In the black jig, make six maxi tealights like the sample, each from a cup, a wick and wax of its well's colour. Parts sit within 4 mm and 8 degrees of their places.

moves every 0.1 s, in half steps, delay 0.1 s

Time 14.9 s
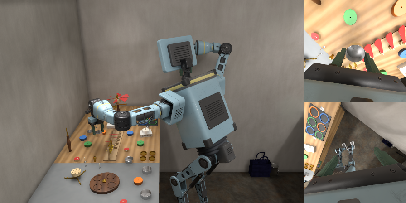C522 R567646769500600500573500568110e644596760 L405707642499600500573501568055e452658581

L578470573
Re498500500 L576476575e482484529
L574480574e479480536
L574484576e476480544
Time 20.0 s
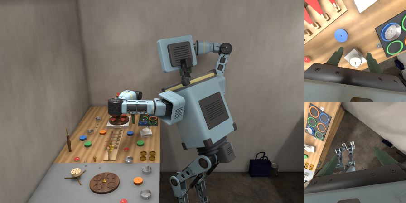C522 R567646769500600500573500568110e644596760 L465715686500600500573500568070e438653613

L474488399
L476488398
L478490398
L478492398
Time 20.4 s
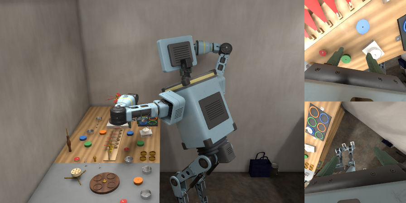C522 R567646769500600500573500568110e644596760 L460712663499600500573500568070e448657587

L478492396
L478494398500500498500e588530401
L480496398e594538415
L482500396e601538420
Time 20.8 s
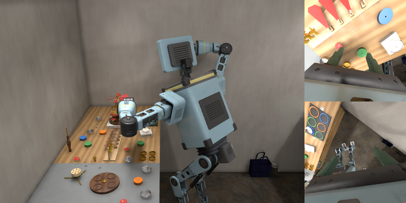C522 R567646769500600500573500568110e644596760 L455711640500600501573499568070e468664564

L486504397e601530436
L490508396e603524446
L497516399e606504451
L503524398
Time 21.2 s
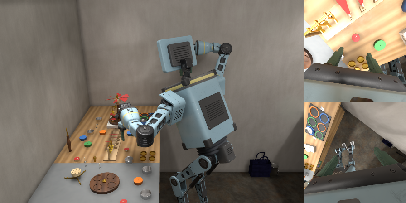C522 R567646769500600500573500568110e644597760 L453713618500600501573499568070e491669552

L507532404
L513540415e594510479
L512542433
L509538452
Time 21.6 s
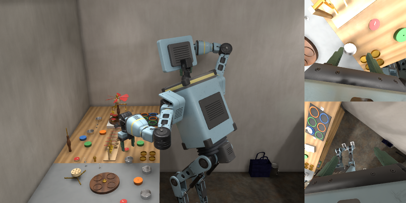C522 R567646769500600500573500568110e644596760 L455721599500600500573500568070e512670547

L504530475
L501522492
L500514498
L500506500
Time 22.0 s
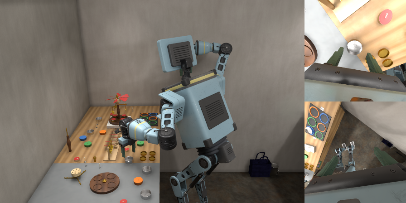C522 R567646769500600500573500568110e644596760 L456726596500600500573500568070e515670547

hold
hold
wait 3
L498512500500500500497e498510500
L496528499500500500496e498510500
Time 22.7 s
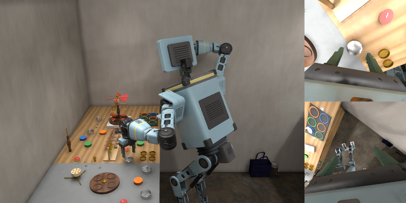C522 R567646769500600500573500568110e644596760 L456727596500600500573500568067e515670547

Re500502500 L498540498e498510502
L498546498
L498534500
L500518500e495490497
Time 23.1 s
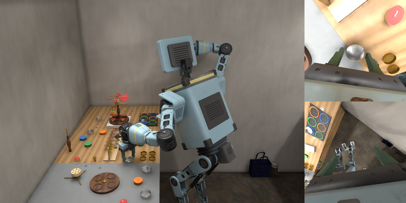C522 R567646769500600500573500568110e644597760 L455736596500600500573500568066e514672547

Le498488498
L502502500500500500497
hold
L500500500500500500497
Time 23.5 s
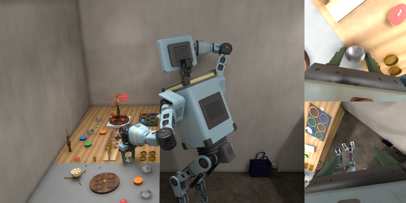C522 R567646769500600500573500568110e644596760 L455737596500600500573500568063e514670547

hold
L500498500500500500497
hold
L500500500500500500497
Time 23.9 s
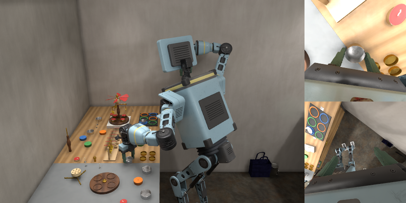C522 R567646769500600500573500568110e644596760 L455737596500600500573500568057e514670547

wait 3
L500488500
L500472502
L497446509e496492501
L497426521e484494502
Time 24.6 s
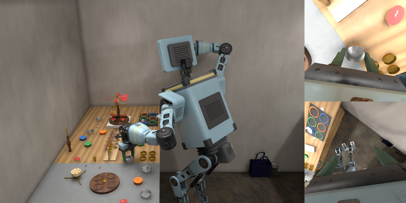C522 R567646769500600500573500568110e644596760 L455732596500600500573500568056e514669547

L493422546e456490505
L489430571e425490512
L487446587e406492519
L490462595e393494531
